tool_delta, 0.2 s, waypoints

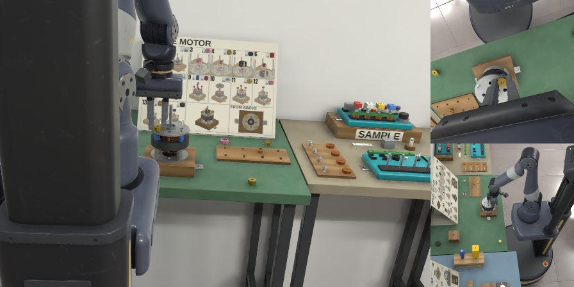R -112 370 981, 0 100 0, -100 0 -1, 19. Base. Camera 491, 3 38 92, 100 -7 0

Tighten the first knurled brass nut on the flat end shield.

R501500500500500500515 B500500500
